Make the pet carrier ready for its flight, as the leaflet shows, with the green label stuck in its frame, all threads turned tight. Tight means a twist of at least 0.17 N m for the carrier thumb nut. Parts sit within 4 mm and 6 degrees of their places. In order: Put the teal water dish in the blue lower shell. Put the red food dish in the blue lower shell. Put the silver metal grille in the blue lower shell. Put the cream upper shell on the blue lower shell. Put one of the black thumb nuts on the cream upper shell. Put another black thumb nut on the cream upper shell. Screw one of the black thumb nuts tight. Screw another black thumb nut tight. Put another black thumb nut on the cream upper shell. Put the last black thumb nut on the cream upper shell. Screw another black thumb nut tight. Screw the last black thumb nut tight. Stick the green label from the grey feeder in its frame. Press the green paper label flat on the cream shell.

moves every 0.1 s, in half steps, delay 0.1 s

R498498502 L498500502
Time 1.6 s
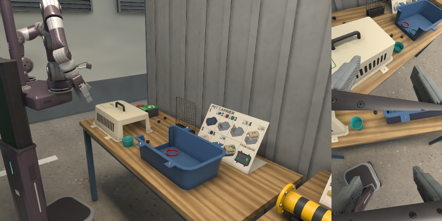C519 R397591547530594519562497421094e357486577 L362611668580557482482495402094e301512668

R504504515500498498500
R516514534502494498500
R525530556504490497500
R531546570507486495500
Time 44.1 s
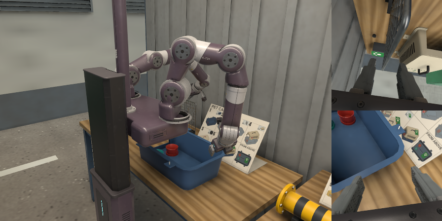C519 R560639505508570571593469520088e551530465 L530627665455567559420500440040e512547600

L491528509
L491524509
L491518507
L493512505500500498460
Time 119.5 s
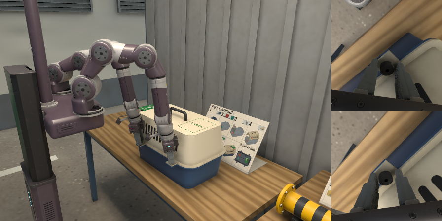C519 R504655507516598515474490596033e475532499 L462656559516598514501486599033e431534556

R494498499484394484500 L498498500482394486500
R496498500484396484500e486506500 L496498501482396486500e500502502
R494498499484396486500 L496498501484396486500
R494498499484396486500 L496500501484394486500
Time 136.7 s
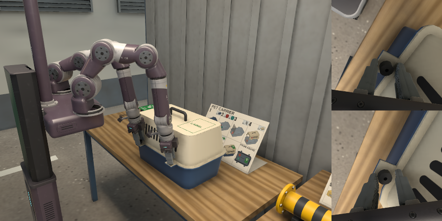C519 R504655507517597515504484599032e476532499 L462656559516598513530482594033e431534556

R494498499484396484500 L496498501484394486500
R494498499484396484500e484506500 L498498502482396486500e500500502
R494498501484396486500 L496498500482396486500
R494498501484396486500 L494500501484396486500
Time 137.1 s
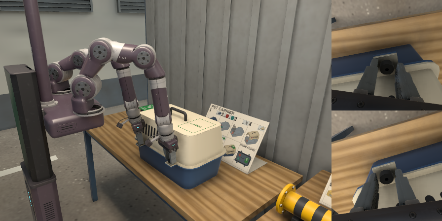C519 R503655507516598515431500572032e473533499 L462656559516598513453496588033e431534556

R496498500484396484500 L496500501484394486500
R496498498484396484500 L498498500484394486500
R496498500486396486500 L498498500484396486500
R496498500486396486500e484508502 L496498500484394486500e500502502
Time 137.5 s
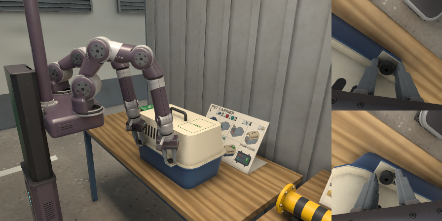C519 R503655507515598513401515500032e471534499 L462656559516598513405512528033e430534556

R494500499484394484500 L496498501482394486500
R494498499484396484500 L496500501484396486500
R496498500486396486500 L498498500484394486500
R498498498487410488482 L498498500486408486482
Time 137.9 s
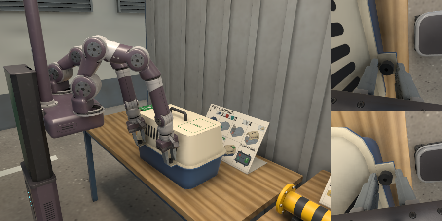C519 R503655507515598512433519428032e467535499 L462656559516598513416520449033e429535557

R498498498498484498500 L498498500497482496500
R496498500509564507500 L498498502511564507500
R496498500514600514500 L498498502517600512500
R496498501516608514500 L498498502519606512500
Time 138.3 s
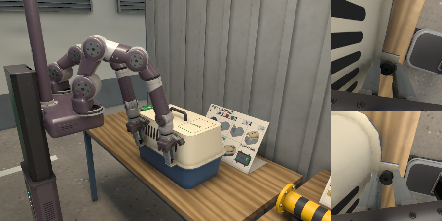C519 R503655507515598512431519430025e468535499 L462656559516598512414520453025e429534557

R498498502516610514500 L498498502519606512500
R498498502516610516500 L498498502518608514500
R498498502516608516500 L498500500518606514500
R498498502516606516500e510498497 L498500500516606514500e502502496
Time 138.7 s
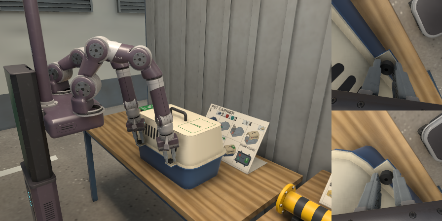C519 R503655507515598514401514505025e472533499 L462656559516598513406511532024e431534556

R498498502516606516500 L496500500516606514500
R498500502516606516500 L496500501517606512500
R498500502516606516500 L496498501516606514500
R500500502516604516500 L496498501518606514500
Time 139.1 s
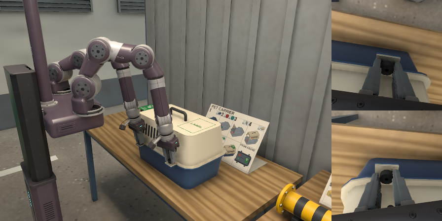C519 R503655506516598514436500577024e473533499 L462656559517598512457496590024e431534557

R500500502518602514500 L496498501519604512500
R500500502518604514500 L496498501521606513500
R500500504518606514500 L496500501520606515500
R500500504520606515500e508500499 L496500501520606515500e500502496
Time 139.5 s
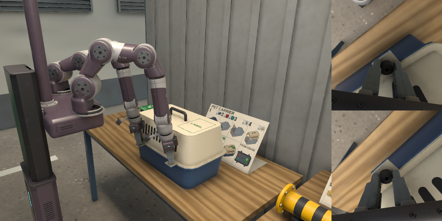C519 R503655506517598513509486599024e476532499 L462656559517598512535483592025e431534556

R500500504521606513500 L496500501519608512500
R501500504517588510510 L498500502517592510510
R501500506508522501508 L498500502506524503508
R499500506495450491500 L498500502493452493500
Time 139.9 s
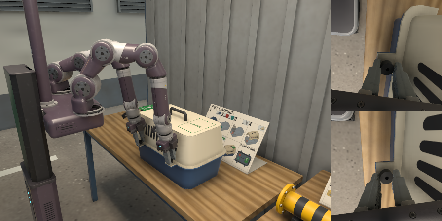C519 R503655506518598512570479568034e477532499 L462656559516598513586480547035e431534556

R498498502489416489500 L498498500487416488500
R498498502488408486500 L496498500485408488500
R498498500486406486500 L496498500485410488500
R496498501486408486500 L496498501485412488500
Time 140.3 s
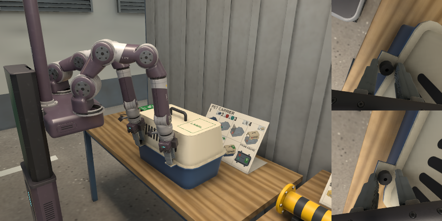C519 R503656507517597514517483597032e476532499 L462656559516598513542481589033e431534556

R496498501488410486500 L496498501485410488500
R494498501488412486500 L496498501485410488500
R494498499486410486500 L496498500485410488500
R494498499485412488500e490504501 L496500501485412488500e500502500
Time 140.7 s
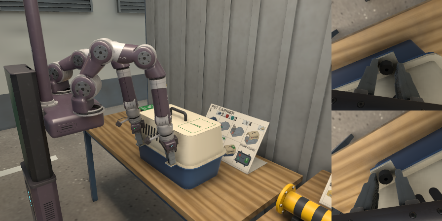C519 R503656507516598515450495587032e474533498 L462656559516598513475491596033e431534556

R496498500485412488500 L498500502485410488500
R496498500487424488482 L496500501487422490482
R498498502498486498500 L496498500498484498500
R498496502509552507500 L496498500509552507500
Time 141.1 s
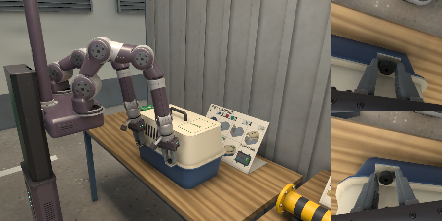C519 R503656507515598514412507546024e473534499 L462656559516598513427503568024e431534556

R500496502513586512500 L496498500513586512500
R500496502514592514500 L496498500515592512500
R500498502515590512500 L496498500515592512500
R500498502517592512500 L496498501517592512500
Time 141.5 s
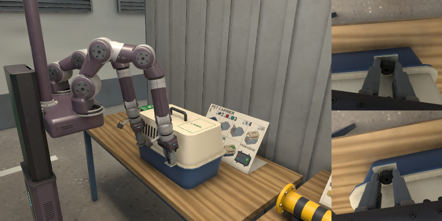C519 R503656506516598514453496588024e474533499 L462656559516598513478491597024e431534556

R500498502517594512500 L496500501517592512500
R500498504519592512500 L496500501517592512500
R501498504519592512500 L496500501517592512500
R501498504517586512500e506500497 L498500502515586510500
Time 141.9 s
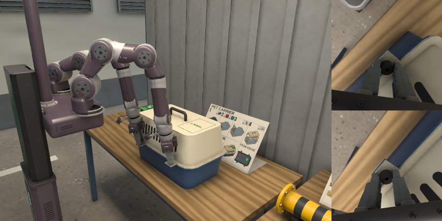C519 R503655506517598513520484597024e476532499 L462656559516598513545481587025e431534556

R501498504511552505500 L496500501509554507500
R501498504506520501500 L496500501504520502500
hold
hold
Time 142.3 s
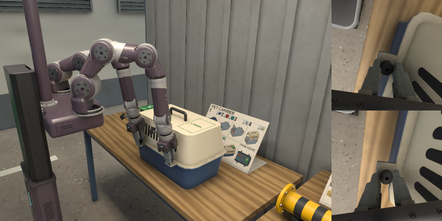C519 R503655506517598513550481584024e476532499 L462656559516598513571479567025e431534556

R501498504506520501500 L498500502504520502500
R503498504508534503500 L498500502505536505500
R503498506506526501500 L498500500506526503500
hold
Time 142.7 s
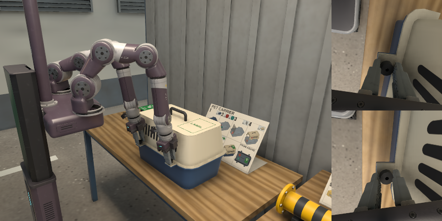C519 R503655506517598512562480576024e477532499 L461656559516598513581480555025e431534556

R503498506
hold
R503498506504504499500 L498502500500504500500
R503498506506520501500 L498502500502520502500
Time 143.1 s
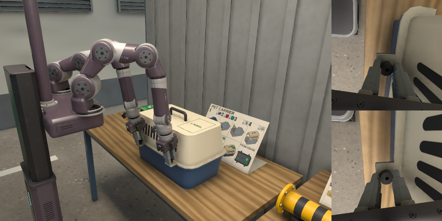C519 R503655506517598512565480573024e477532499 L461656559516598514582479553024e431534556

R503498506508534501500 L498502500503534504500
R503498506508524501500 L498502500504526502500
R503498506506510499500
hold
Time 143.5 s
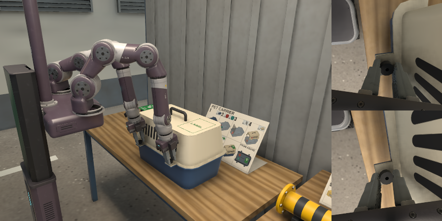C519 R503656506517598512576479561024e477532499 L462656559516598513590480539025e431534556

L498502500500502500500
hold
hold
R498498502500500500500
hold
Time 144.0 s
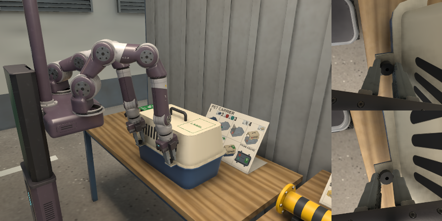C519 R503656506517598512576479561024e477532499 L462656559516598513590480539025e431534556

hold
hold
R498498500500500500500
hold
hold
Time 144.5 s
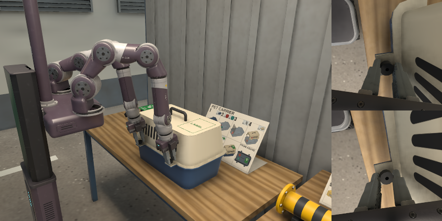C519 R503655506516598512576480561024e477532499 L462656559516598513590480538025e431534556

hold
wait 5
R500498504497460492510 L498500500500500500510
R501498506492418485509 L498498500500500500509
R501498504486402484500
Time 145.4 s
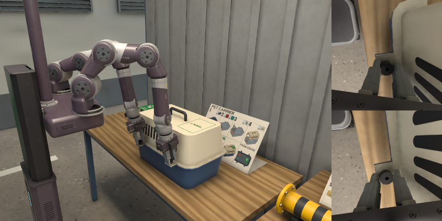C519 R503656506517598514561479576034e476532499 L462656559516598513590480538035e431534556

R498498504484402486500 L498494502
R496498503486402486500 L496484501
R494498501486404486500 L494474499
R494498499486404486500 L492464497
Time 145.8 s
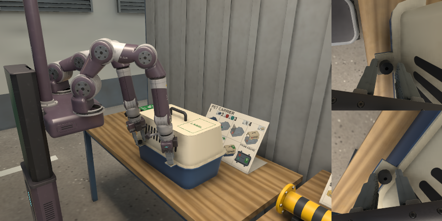C519 R503656507517598515491487599033e475533499 L462654559516598513590480538034e430531556

R494498499486404486500 L490458497
R494500499486402486500e488506500 L492470499
R496498500486410486500 L494488499
R498498502491444491500
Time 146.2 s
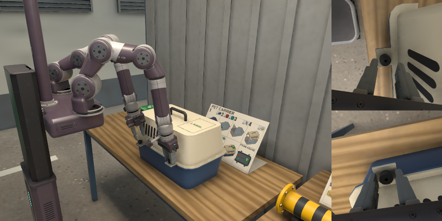C519 R503656507515598515426501568033e472533498 L461647558516598513590480538034e428525556

hold
R498498500 L496498501
hold
hold
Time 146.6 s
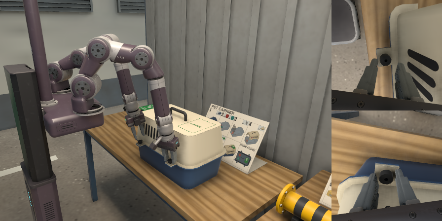C519 R503656507515598515417505555033e472534498 L461647558516598513590480538034e428525556

R494498497498500500500
R492500497496506500482
R494500497502538502500
R496498500509574509500
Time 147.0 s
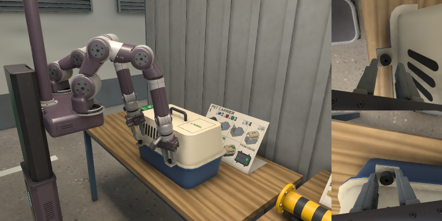C519 R503656506516598513420506560024e471534499 L461647558516598513590480538034e428525556

R496498500513588512500
R498498500514590514500
R498498500514590514500
R498498500515590512500
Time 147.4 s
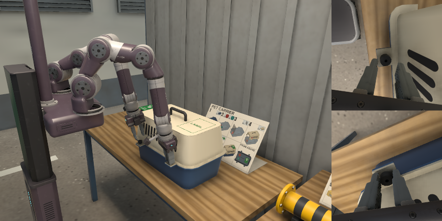C519 R502656506516598512473493596025e474533499 L460647559516598513590480538034e428525556

R500498500517590512500
R500498498517592512500
R500498498515592512500
R498500498513584512500e506500499
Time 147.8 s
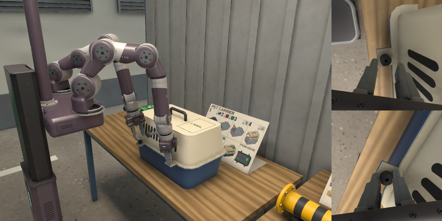C519 R503656506516598513540482590026e478532499 L460647558516598513590480538034e428525556

R498500500509554507500
hold
hold
hold
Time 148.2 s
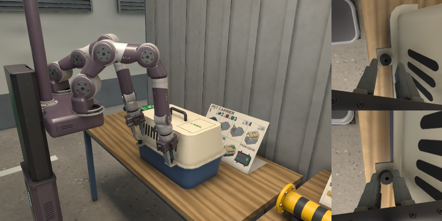C519 R503656506516598513567480572025e478532499 L460647558516598513590480538034e428525556

R498500500504520502500
R498500500505536505500
R498500502506526503500
R498500502502510500500
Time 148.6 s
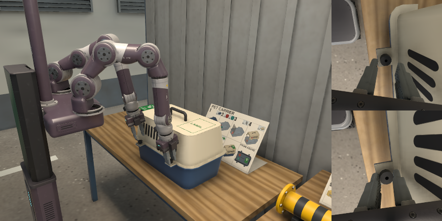C519 R503656506516598512577480560025e479531499 L460647558516598513590480538034e428525556

hold
hold
R498498502502500500510 L498494500498492498500
R498498502502500500509 L496490500499482496500
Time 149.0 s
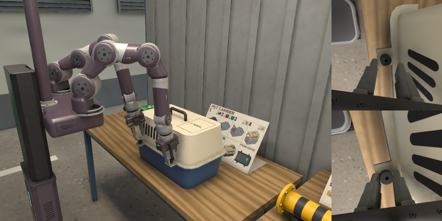C519 R503656506516598512578480559027e479531499 L460647558516598513590480539034e428525556

R498496500 L492484497497474496500
R494492499 L489480495495468495500
R492478499 L485472494495470495500
R492462499 L476466499499474496500
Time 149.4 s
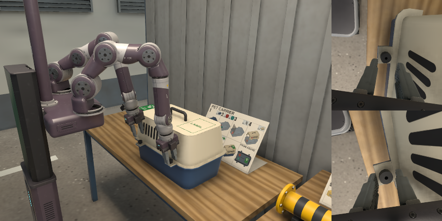C519 R502655506515598513579480558034e478530499 L460643557517598513579479557034e425521556

R492448497 L458460517502480496500
R489444493500500498500 L439462539507484495500
R481454471501502492500 L434478562507484495500
R470468450502504486500 L432500578507484493500
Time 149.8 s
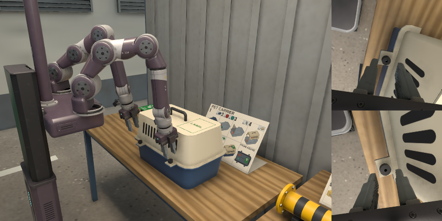C519 R501644504517598513578478558034e473519496 L450635563518597518569474568034e420513558

R467484429503508478500 L441520585507482493500
R469494411501510474500 L450534591507480491500
R470500402499510474500 L464546592505480491500
R472502400495512477500 L479552590503480490500
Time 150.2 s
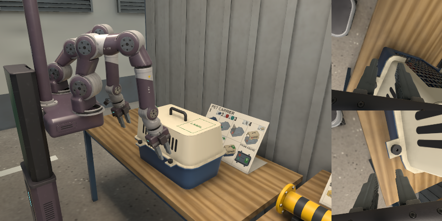C519 R494641487533593514577465553034e459520482 L439640581521595525558467575034e422518569

R474502398486514482500 L493558592500480488500
R472498398479514491500 L505562589498480488500
R468492399474514499500 L516566585494480487500
R466488401469516504500 L526566580490480487500
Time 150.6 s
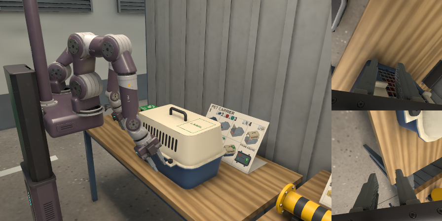C519 R488641465544590501578461550034e448522473 L439653600525593527543465583034e426532587

R465484407467516510500 L537564573485482488500
R465478413464516512500 L548566568483482490500
R462472421466516512500e456500529 L557562562481482490500
R459468424470514514500e490480501 L562558554479484489500
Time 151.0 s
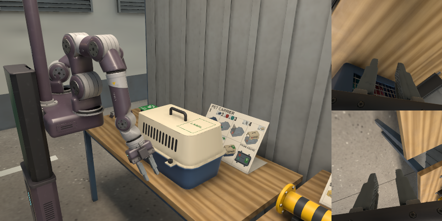C519 R481638446538589476585477548034e437522478 L448668615529594519528472592034e426546603

R453460422478510513500e494466481 L570554549477486489500e479572540
R449454423487506506500e488460470 L575552544477486491500e478544517
R454454436 L566540536481488494500e512560536
R463460455 L557530529485490494500
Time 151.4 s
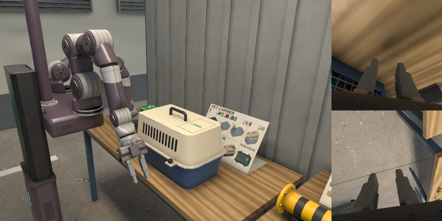C519 R471629431531588462589488545034e433515475 L463679625534594507517487598034e425560611

R468464466e494462471 L550526522487492494500e508526515
R470462468e501454462 L552518521489494495500
R473464470 L550514516489494495500
R478466479 L542504515492494497500
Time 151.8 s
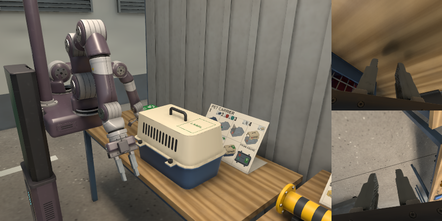C519 R464621424530587462589489545034e431507470 L474684629536593499512497599034e426570614

R485478490500500500500 L525500511
R494492497 L507500505498500498500
hold
hold
